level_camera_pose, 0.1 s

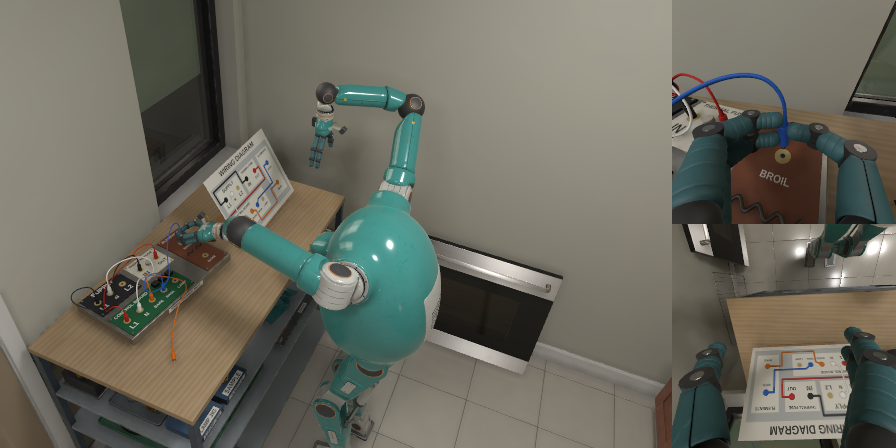R 22 1057 1647, 0 100 0, -38 0 -93, 126, tips 0 -75 146, 12 74 147, -12 74 147. L -473 1289 1450, -94 25 22, 23 1 97, 4, tips 0 11 130, 12 -8 130, -12 -11 131. Base. Camera 1386, 4 64 76, 100 -7 0
R506764662500600500462500407126t500500500i500500500m500500500 L382822613406525522523501597004t500500500i500500500m500500500 B500500500

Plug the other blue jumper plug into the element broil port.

L381823613405524522523502597000t500486490i500510494m500513492
